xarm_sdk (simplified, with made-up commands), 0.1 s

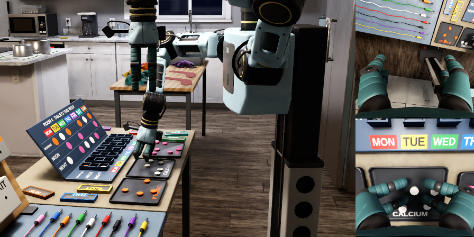R 395 -152 27, 20 -4 -98, -18 -98 0, 22, tips 19 -19 110, 19 19 109, -19 19 109, -19 -19 109. L 358 312 400, 0 0 -100, 0 -100 0, 112, tips 19 66 131, 19 -66 131, -19 -66 131, -19 66 131. Base. Camera 318 1277 572, -3 -96 -26, -100 4 -1
right.set_servo_cartesian([394.7, -151.8, 27.3, 179.7, -11.8, -10.2])
right.set_gripper_position(170)
right.move_thumb(18.6, -19.4, 109.6)
right.move_index(18.6, 19.1, 108.9)
right.move_middle(-18.6, 19.1, 109.3)
right.move_ring(-18.6, -19.0, 109.0)
left.set_servo_cartesian([358.0, 312.2, 399.8, 179.9, 0.1, 0.0])
left.set_gripper_position(850)
left.move_thumb(18.6, 66.1, 131.0)
left.move_index(18.6, -66.1, 131.0)
left.move_middle(-18.6, -66.1, 131.0)
left.move_ring(-18.6, 66.1, 131.0)
base.move(0.0, 0.0, 0.0)

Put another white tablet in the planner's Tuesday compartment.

right.set_servo_cartesian([396.8, -150.6, 11.8, 179.7, -11.8, -10.1])
right.set_gripper_position(171)
right.move_thumb(18.6, -19.5, 109.5)
right.move_index(18.6, 18.6, 109.3)
right.move_middle(-18.6, 19.1, 109.7)
right.move_ring(-18.6, -19.0, 109.5)
left.set_servo_cartesian([357.9, 312.0, 399.8, 179.9, 0.1, 0.0])
